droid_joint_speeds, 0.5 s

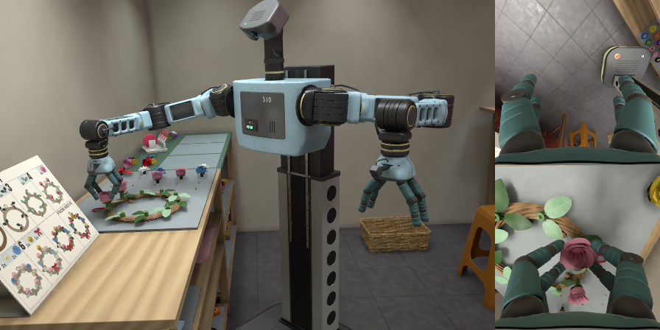R joints 65 58 -65 86 -105 98 -112, 498 -373 96, -7 -8 -99, 72 -69 0, 34, tips 19 -25 131, 19 26 131, -19 25 131, -19 -25 131. L joints 96 134 -91 130 -91 96 -94, 202 500 159, 0 0 -100, 0 -100 0, 112, tips 19 66 131, 19 -66 131, -19 -66 131, -19 66 131. Torso joints 681. Base. Camera 1039 938 513, -65 -72 -25, -73 68 -5

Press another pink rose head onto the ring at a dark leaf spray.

[-0.01, 0.00, -0.01, -0.01, -0.01, -0.02, 0.00, 0.83, 0.000, 0.000, 0.000, 0.000, 0.000, 0.000, 0.000, 0.000, 0.000, 0.000, 0.000, 0.000, 0.00, 0.00, 0.00, 0.00, 0.00, 0.00, 0.00, 0.00, 0.000, 0.000, 0.000, 0.000, 0.000, 0.000, 0.000, 0.000, 0.000, 0.000, 0.000, 0.000, 0.000, 0.000, 0.000, 0.000]
